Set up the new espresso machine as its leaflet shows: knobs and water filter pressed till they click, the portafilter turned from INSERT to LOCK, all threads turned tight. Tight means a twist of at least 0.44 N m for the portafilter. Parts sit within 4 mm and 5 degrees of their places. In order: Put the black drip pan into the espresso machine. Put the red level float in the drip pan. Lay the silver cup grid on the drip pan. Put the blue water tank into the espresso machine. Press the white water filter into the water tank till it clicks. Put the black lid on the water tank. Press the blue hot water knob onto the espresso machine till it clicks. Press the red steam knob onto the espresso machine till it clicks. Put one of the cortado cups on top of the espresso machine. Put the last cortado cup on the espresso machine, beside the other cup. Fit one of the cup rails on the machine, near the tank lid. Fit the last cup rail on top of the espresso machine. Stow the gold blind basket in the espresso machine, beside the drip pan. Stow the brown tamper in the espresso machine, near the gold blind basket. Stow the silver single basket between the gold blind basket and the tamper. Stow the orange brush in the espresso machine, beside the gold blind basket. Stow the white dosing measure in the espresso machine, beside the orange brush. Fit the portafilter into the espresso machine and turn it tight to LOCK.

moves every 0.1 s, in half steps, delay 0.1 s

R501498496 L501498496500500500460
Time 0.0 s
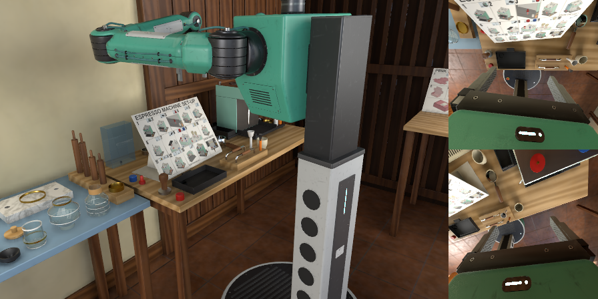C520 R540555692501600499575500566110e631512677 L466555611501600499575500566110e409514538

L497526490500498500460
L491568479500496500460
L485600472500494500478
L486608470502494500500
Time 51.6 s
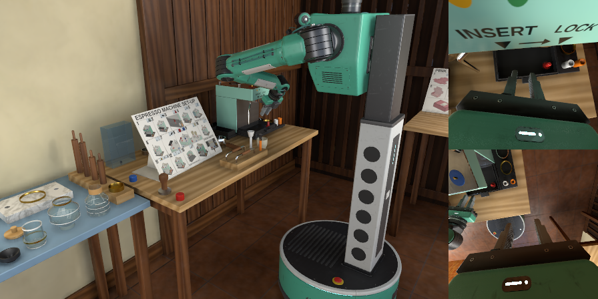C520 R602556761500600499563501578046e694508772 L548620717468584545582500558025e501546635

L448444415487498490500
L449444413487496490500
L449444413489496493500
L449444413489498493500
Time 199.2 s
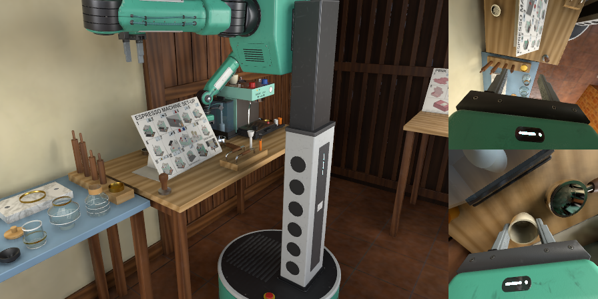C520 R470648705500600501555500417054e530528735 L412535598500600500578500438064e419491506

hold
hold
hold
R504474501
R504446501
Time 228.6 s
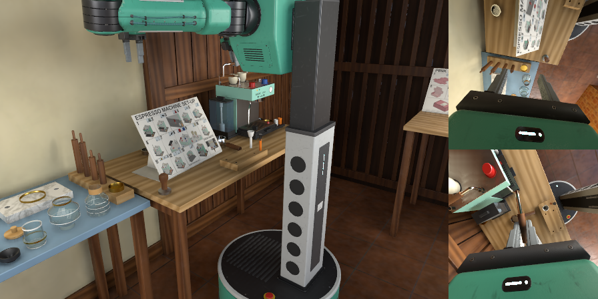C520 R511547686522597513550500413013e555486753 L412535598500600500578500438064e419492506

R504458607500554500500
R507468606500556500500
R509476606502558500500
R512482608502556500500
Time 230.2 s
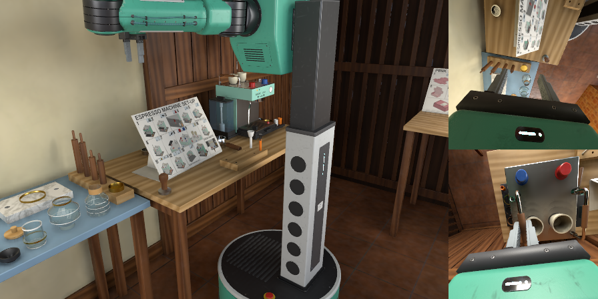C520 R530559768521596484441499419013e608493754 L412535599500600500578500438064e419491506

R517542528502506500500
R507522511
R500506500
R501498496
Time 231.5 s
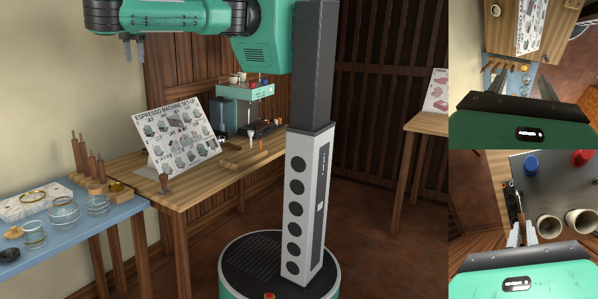C520 R533569774520597483438499422013e609496753 L412535599500600500578500438064e419491506

R500510498
R500508498498500500500
R500508498
R500510498
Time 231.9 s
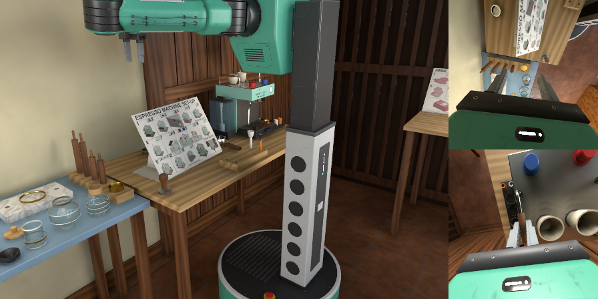C520 R533570774520596482438498422013e609497754 L412535599500600500578500438064e419491506

R500510498
R500506498
R500502498
R500502498
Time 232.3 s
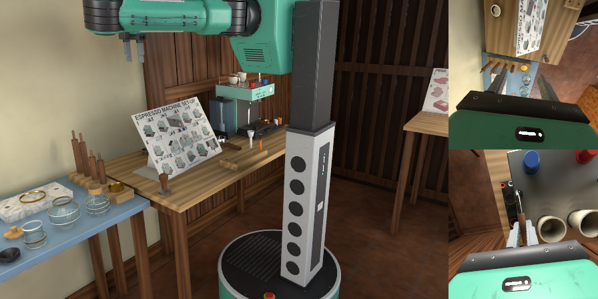C520 R533573774520596482438498422013e608497754 L412535599500600500578500438064e419491506

hold
R500504498
R500506498500500500500
R500498500
hold
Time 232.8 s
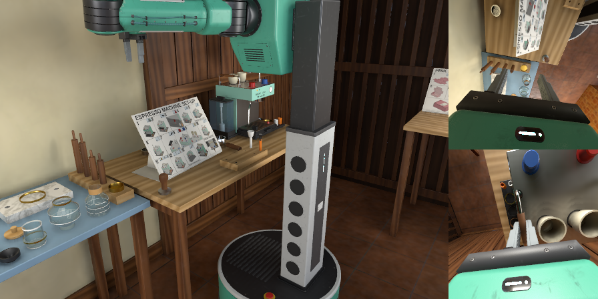C520 R533573773520596482438498422013e608498754 L412535599500600500578500438064e419491506

hold
hold
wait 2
R500500498500500500510
hold
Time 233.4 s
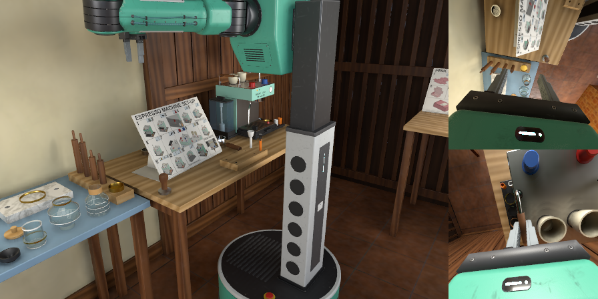C520 R533573774520596482438498422013e608498754 L412535599500600500578500438064e419491506

hold
R502498498
hold
hold
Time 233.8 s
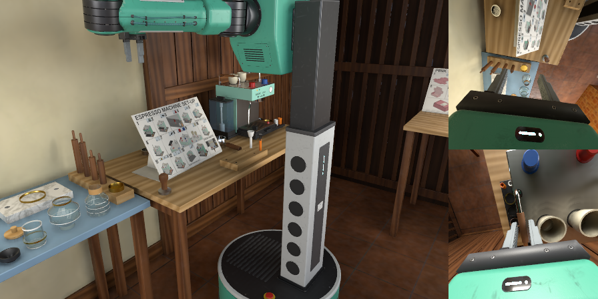C520 R533573774520596482438498422023e608498754 L412535599500600500578500438064e419491506

hold
R500488500
R498474504
R493458507
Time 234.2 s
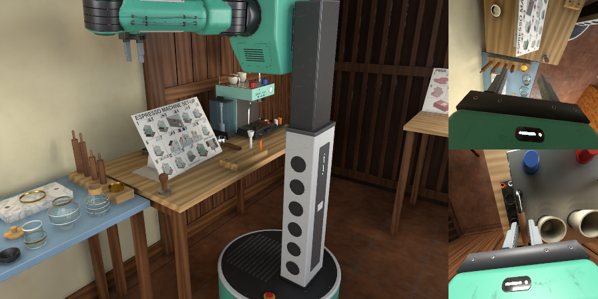C520 R533572774520596482438498422023e608497754 L412535599500600500578500438064e419491506

R491446507
R491456505
R498478502
hold
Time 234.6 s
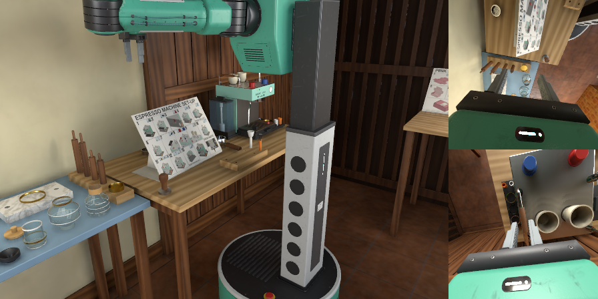C520 R531563775520596482438498422023e608495754 L412535599500600500578500438064e419491506

hold
R464482479499476496540
R424466460497450492540
R401460451497438490540
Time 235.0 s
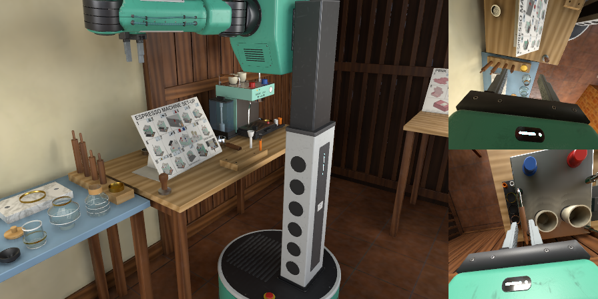C520 R529562774522596483442498418033e605495754 L412535599500600500578500438064e419491506

R403462451497438490500e386480512
R407462452497436490500
R409464452500434488500
R411470452502432488500e382456489
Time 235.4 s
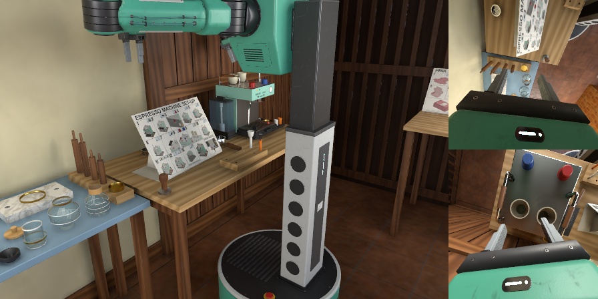C520 R508554765535594494484499401073e582491757 L412535599500600500578500438064e419491506

R411480454502432488500e382436479
R413502459504436488500e383456473
R415534459503442490500
R426564464503454492500
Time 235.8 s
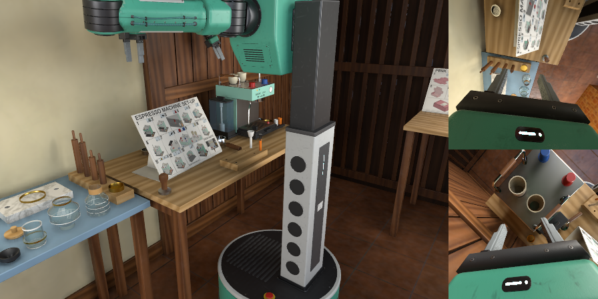C520 R487551754542589516537499407073e553483752 L412535598500600500578500438064e419492506

R439584470504464497500
R451598476504472499500
R459602477502478498500
R462604479502484498500
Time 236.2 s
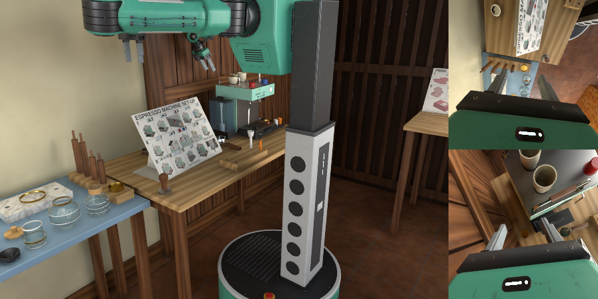C520 R475567749540587528558500418073e541489748 L412535599500600500578500438064e419492506

R464606479502486500500
R466608482502486500500
R468608482502488500500
R470608482502488500500
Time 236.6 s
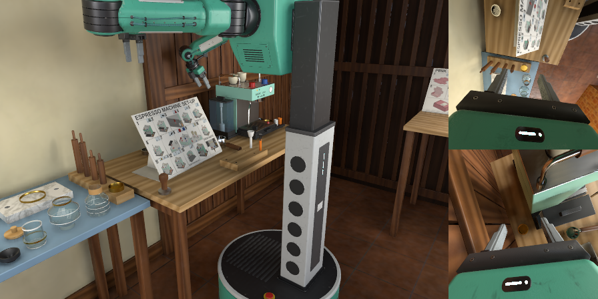C520 R467589744538586534567499426073e529502742 L412535598500600500578500438064e419492506

R468608482502488500500
R468608484502488500500
R470608484502488500500
R474604487502488500500
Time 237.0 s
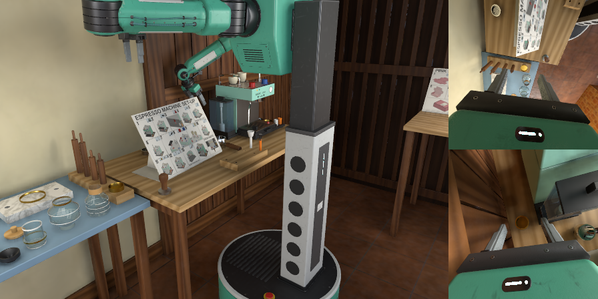C520 R459612740536585538573499432073e519517732 L412535598500600500578500438064e419492506

R481594491502490502500
R496574503500494502500
R509554511
R511528511
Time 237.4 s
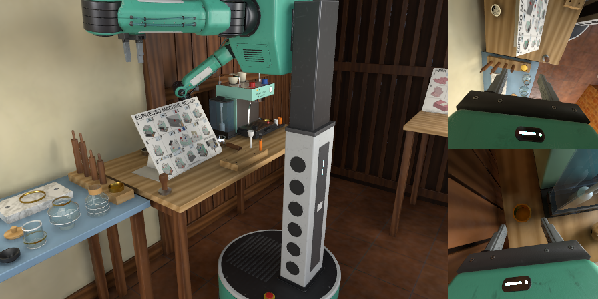C520 R454631738533585541578499437073e513531720 L412535598500600500578500438064e419492506

hold
hold
R504498501
hold
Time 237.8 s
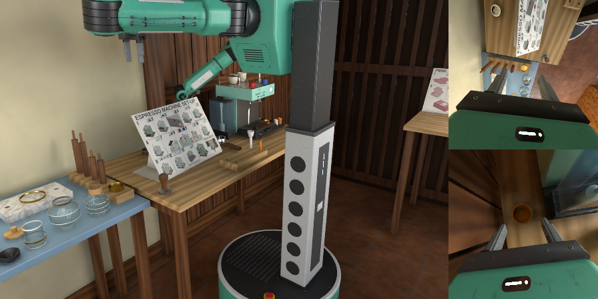C520 R455635740533585541578500437073e513534718 L412535598500600500578500438064e419492506

hold
hold
R504498501
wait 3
R511512511502498500500
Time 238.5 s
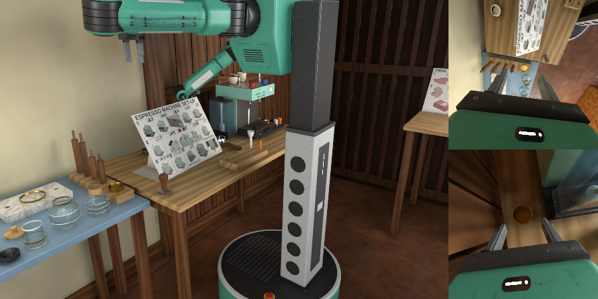C520 R456635740533585541578500437073e514534719 L412535598500600500578500438064e419492506

R517528522502498498500
R521538527
R517536522
R518530518
